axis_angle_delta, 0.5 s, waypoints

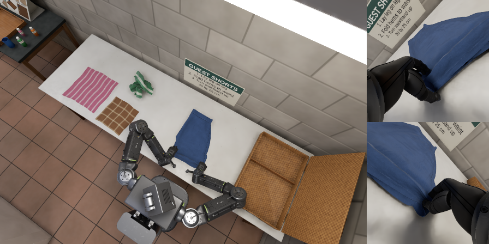R 398 -129 21, 0 0 -100, 100 3 0, 0, tips 16 39 101, 13 52 105, 3 49 105, -10 45 102, -24 46 92. L 383 91 28, 3 0 -100, -100 -1 -3, 60, tips 13 -3 105, 18 -76 106, 3 -76 105, -11 -76 102, -23 -76 91. Base. Camera 140 -89 1583, 31 15 -94, 51 -86 3

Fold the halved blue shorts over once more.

right position: 0.0 0.0 0.0; rotation: -0.29 0.95 -0.05 0.6; thumb: 0.1 2.2 -1.3; index: 0.3 -2.0 -0.8; middle: 0.1 -0.8 -0.4; ring: 0.0 0.1 0.0; little: 0.0 0.1 0.0
left position: 0.0 0.0 0.0; rotation: 0.08 0.99 -0.09 0.2; gripper: 6.9; thumb: 0.0 0.5 0.0; index: 0.0 -0.5 0.0; middle: 0.0 -0.5 0.0; ring: 0.0 -0.5 0.0; little: 0.0 -0.6 -0.2
base: 0.0 0.0 0.0
